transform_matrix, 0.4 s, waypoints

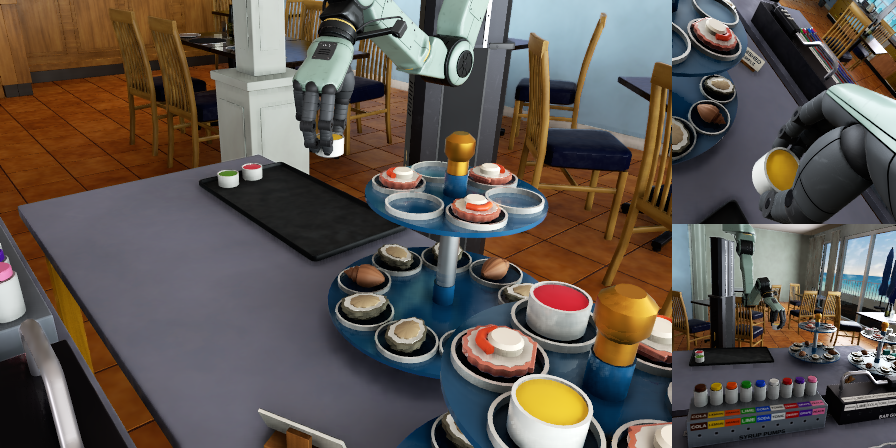R 499 -409 235, 0 -1 -100, 87 -49 0, 44, tips 20 23 148, 31 86 150, 8 86 150, -13 51 68. Base. Camera 1436 -491 517, -90 9 -43, 10 100 1
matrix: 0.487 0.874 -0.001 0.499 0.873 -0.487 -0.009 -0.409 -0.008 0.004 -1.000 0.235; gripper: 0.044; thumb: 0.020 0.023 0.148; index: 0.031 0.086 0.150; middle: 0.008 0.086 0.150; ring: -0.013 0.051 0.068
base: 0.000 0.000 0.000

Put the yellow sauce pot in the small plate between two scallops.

matrix: 0.458 0.889 0.004 0.629 0.889 -0.458 -0.001 -0.367 0.001 0.005 -1.000 0.283; gripper: 0.029; thumb: 0.020 0.035 0.146; index: 0.030 0.080 0.149; middle: 0.008 0.080 0.148; ring: -0.013 0.050 0.069
